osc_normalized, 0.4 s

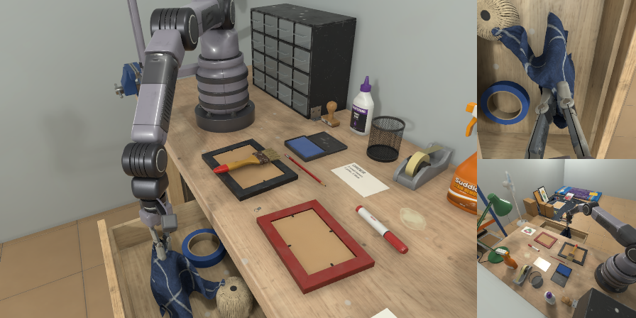R 498 -347 890, 8 -3 -100, 35 -94 6, 2. Camera 1005 -395 1392, -78 34 -53, 43 90 -5

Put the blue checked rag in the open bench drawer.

[-0.274, -0.024, -0.442, 0.025, 0.081, 0.144, 1.00]
